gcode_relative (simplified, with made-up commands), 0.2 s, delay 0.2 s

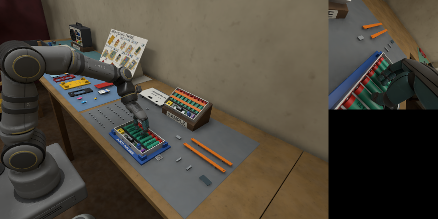R 415 -93 41, -4 0 -100, 0 -100 0, 25, tips 12 20 104, 19 58 105, 5 57 105. Base. Camera 51 -585 508, 60 61 -52, 73 -68 6

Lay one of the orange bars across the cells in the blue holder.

G91 G1 X0.0 Y0.3 Z9.8 A0.0 B0.0 C0.0 S22.9
M100 (thumb) 0.0 4.1 0.4
